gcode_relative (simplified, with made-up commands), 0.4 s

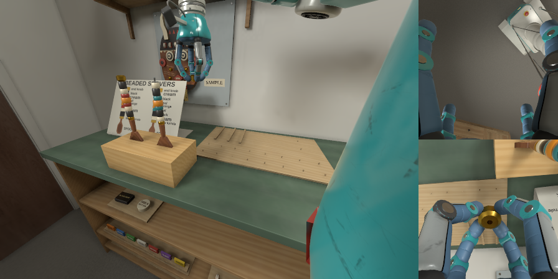R 439 -355 1091, -1 0 -100, 87 -49 -1, 18, tips 0 -16 122, 18 0 122, 0 15 122, -14 0 122. L 455 161 1274, 0 0 -100, 0 -100 0, 126, tips 0 73 123, 73 0 123, 0 -73 123, -73 0 123. Base. Head -49 26. Camera 138 -69 1103, 59 -68 -44, -75 -66 0

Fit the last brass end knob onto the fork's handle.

T1 G91 G1 X25.0 Y30.5 Z27.0 A0.0 B0.1 C29.4 S3.9
T1 M100 (index) -1.3 -1.0 -1.1
T1 M100 (middle) 1.0 0.3 -0.1
T1 M100 (ring) -0.2 -1.0 0.6
